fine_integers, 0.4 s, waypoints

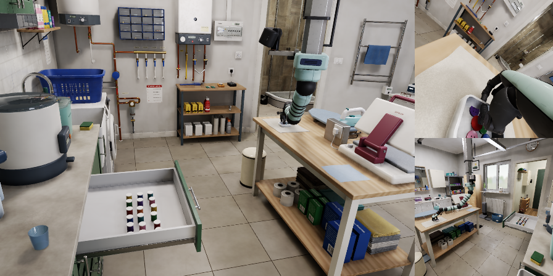R 78 -721 58, -12 -16 -98, 27 -96 12, 0, tips 15 37 108, 21 51 110, 5 45 62, -12 43 55, -28 40 51. Base. Camera 149 1845 872, 21 -91 -37, -97 -24 4
7815,-72072,5810,29669,3969,-2142,0,1511,3733,10842,2115,5055,10970,500,4474,6234,-1179,4299,5541,-2772,4004,5107,0,0,0

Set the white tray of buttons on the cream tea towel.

7822,-72086,4785,29670,3970,-2142,0,1717,4860,10314,2020,3795,10053,500,4480,6231,-1158,4220,5596,-2750,4011,5100,17,17,0
